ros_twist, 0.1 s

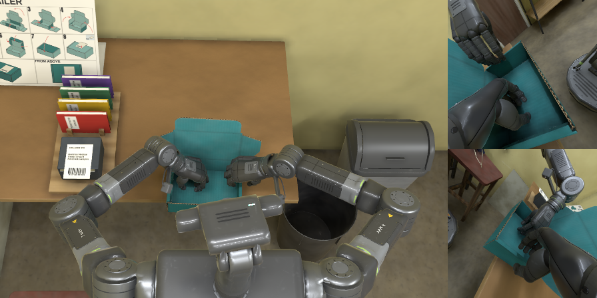R 429 -72 882, 19 2 -98, 6 100 3, 32, tips 15 23 124, 21 71 125, 4 70 125, -12 70 122, -27 73 109. L 443 81 820, -1 11 -99, -4 99 11, 23, tips 15 -28 125, 21 -66 126, 4 -66 125, -12 -67 122, -27 -68 110. Base. Camera -318 75 2420, 49 -5 -87, -2 -100 5

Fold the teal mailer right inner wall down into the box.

right_twist: {linear: {x: -0.002, y: -0.070, z: 0.004}, angular: {x: -0.04, y: 0.12, z: 0.03}}
right_gripper: {position: 0.031}
right_thumb: {thumb_x: 0.000, thumb_y: 0.000, thumb_z: 0.000}
right_index: {index_x: 0.000, index_y: 0.000, index_z: 0.000}
right_middle: {middle_x: 0.000, middle_y: 0.000, middle_z: 0.000}
right_ring: {ring_x: 0.000, ring_y: 0.000, ring_z: 0.000}
right_little: {little_x: 0.000, little_y: 0.000, little_z: 0.000}
left_twist: {linear: {x: 0.004, y: 0.002, z: -0.002}, angular: {x: 0.00, y: 0.00, z: 0.00}}
left_gripper: {position: 0.026}
left_thumb: {thumb_x: 0.000, thumb_y: 0.000, thumb_z: 0.000}
left_index: {index_x: 0.000, index_y: 0.000, index_z: 0.000}
left_middle: {middle_x: 0.000, middle_y: 0.000, middle_z: 0.000}
left_ring: {ring_x: 0.000, ring_y: 0.000, ring_z: 0.000}
left_little: {little_x: 0.000, little_y: 0.000, little_z: 0.000}
cmd_vel: {linear: {x: 0.000, y: 0.000}, angular: {z: 0.00}}
